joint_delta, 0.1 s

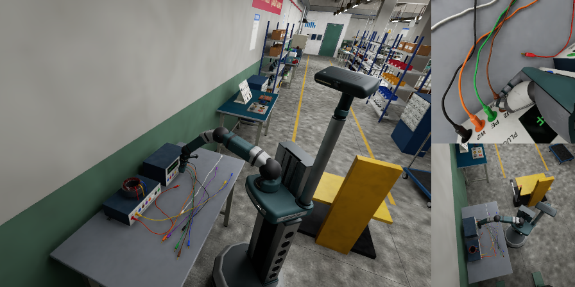R joints 57 70 66 27 -120, 398 -587 55, -15 -72 -67, 46 55 -69, 0, tips 16 37 125, 16 58 126, 7 45 62. Torso joints 747. Base. Camera 698 741 1108, -33 -79 -51, -94 34 8

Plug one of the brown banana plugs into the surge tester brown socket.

R500503491504500500t504537480i508463478m500500502 B500500500
